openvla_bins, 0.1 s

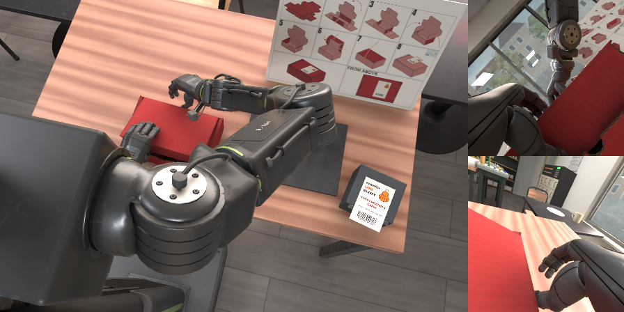R -146 -149 1044, -36 35 86, -58 -81 9, 27, tips 13 19 105, 20 59 105, 5 59 105, -8 34 56, -18 33 50. L -199 -43 959, 18 -34 92, -34 86 38, 48, tips 12 -1 104, 17 -62 105, 3 -61 105, -11 -60 102, -23 -59 92. Base. Camera 1812, -1 -30 -95

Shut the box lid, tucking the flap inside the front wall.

128 128 128 128 128 128 90 128 128 128 128 128 128 128 128 128 128 128 128 128 128 128 128 130 127 116 123 128 157 128 129 128 128 127 128 128 127 128 128 128 128 128 128 128 128 128 128
